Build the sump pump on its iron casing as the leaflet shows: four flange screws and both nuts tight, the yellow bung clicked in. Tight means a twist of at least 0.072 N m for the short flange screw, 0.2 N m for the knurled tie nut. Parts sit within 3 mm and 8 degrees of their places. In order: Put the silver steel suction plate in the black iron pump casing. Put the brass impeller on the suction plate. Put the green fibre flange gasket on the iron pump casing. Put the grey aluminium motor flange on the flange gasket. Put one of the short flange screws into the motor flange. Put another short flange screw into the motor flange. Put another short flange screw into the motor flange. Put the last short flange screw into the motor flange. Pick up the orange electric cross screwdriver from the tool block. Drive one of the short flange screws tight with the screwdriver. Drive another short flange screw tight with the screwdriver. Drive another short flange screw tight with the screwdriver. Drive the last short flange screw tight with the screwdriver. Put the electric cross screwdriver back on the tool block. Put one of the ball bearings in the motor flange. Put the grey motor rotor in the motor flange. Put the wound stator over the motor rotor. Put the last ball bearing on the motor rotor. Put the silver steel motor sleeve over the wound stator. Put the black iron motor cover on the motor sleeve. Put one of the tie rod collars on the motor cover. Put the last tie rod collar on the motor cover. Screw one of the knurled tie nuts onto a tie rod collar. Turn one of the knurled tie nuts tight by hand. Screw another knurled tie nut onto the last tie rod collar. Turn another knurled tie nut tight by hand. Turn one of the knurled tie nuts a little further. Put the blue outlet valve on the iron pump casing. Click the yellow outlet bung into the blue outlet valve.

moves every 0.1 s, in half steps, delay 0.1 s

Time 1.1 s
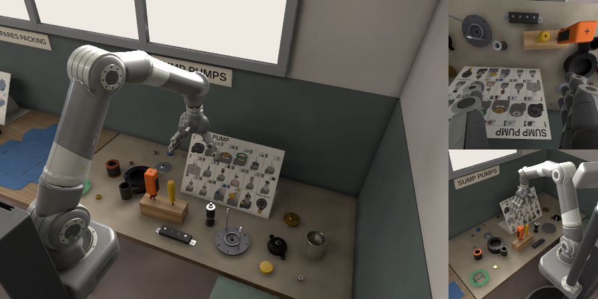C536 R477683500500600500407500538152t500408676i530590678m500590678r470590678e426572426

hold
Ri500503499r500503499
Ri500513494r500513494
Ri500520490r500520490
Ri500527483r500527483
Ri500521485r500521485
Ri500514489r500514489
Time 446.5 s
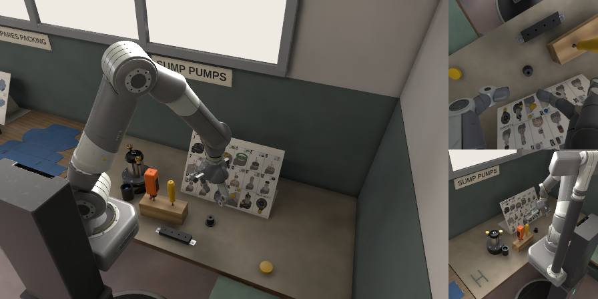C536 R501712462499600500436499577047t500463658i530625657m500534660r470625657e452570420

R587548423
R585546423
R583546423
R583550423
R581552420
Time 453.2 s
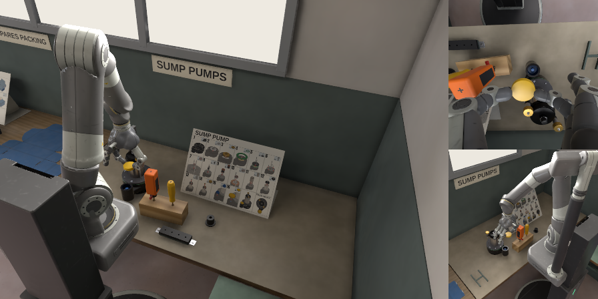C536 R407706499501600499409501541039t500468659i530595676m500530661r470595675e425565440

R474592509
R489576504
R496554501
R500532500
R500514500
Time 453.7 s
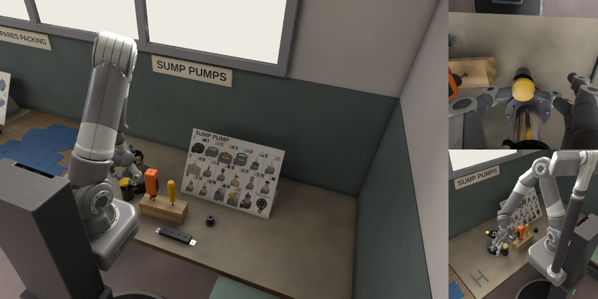C536 R402727501500600499407501538039t500468659i530595676m500530661r470595675e428574458

hold
hold
hold
R504502501
R506506501502500500500
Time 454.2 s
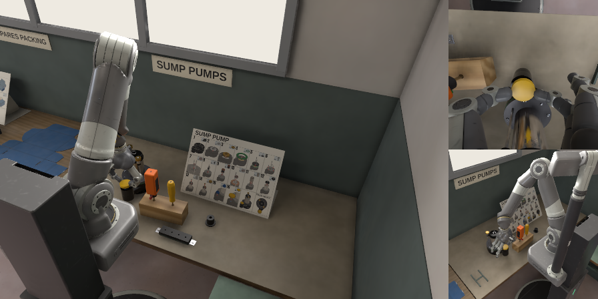C536 R402728501500600499407500538039t500468659i530595676m500530661r470595675e428574458

R504508501
R500510500
R500510500
R500508500
R502510502
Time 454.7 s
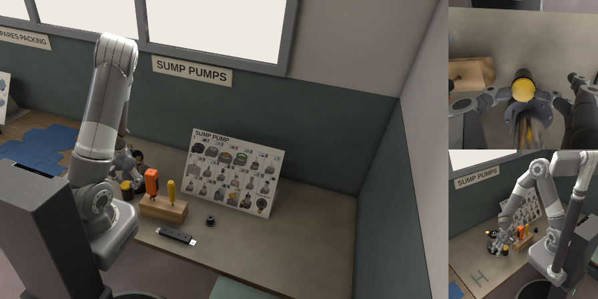C536 R402730501500600501407500538039t500468658i530595676m500530661r470595675e428575460

R502510502
R500500500
hold
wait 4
R502504500
R502508500
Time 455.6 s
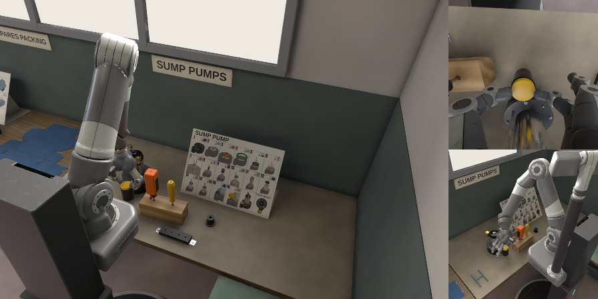C536 R402730501500600500407500538039t500468659i530595676m500530660r470595675e428575460

R502512500
R502516500
R502520500
R500524500
R502524500
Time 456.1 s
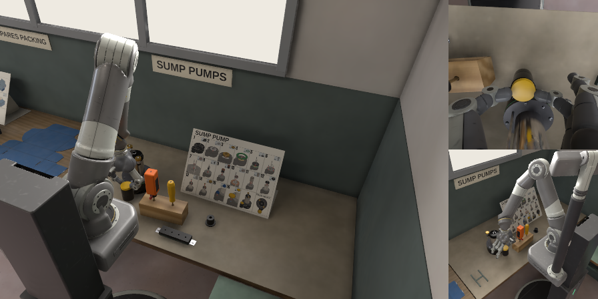C536 R402731501500600501407499538039t500467657i530595676m500530659r470595675e428575461

R502528500
hold
Rt500518495i500499500m500473490r500499501
R502516502
R502508500
R502502500
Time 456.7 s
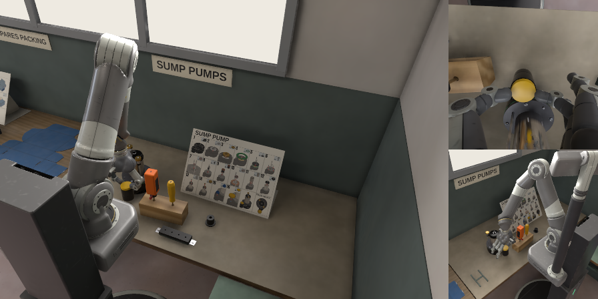C536 R402732501500600501407500538040t500468657i530594676m500530658r470595676e428575461

R502498500
hold
R500500502t500517492m500472487
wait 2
Rt500513494m500479491
Rt500505498m500492497
Rt500499500m500501500
Rt500498500m500502500
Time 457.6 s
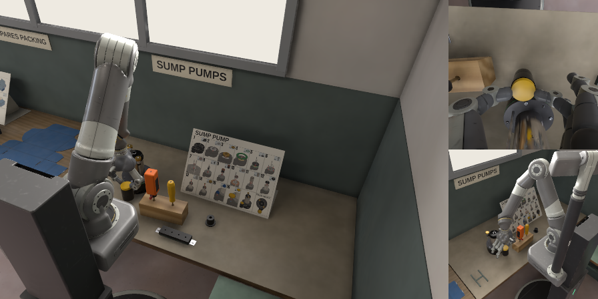C536 R402731501500600500407500538039t500468659i530594676m500530660r470594676e428575460

Rt500496500m500504500
Rt500495500m500505501
Rt500492506i500514493m500511511r500514492
Rt500491510i500517491m500508511r500520489
Ri500520488m500505507r500520488
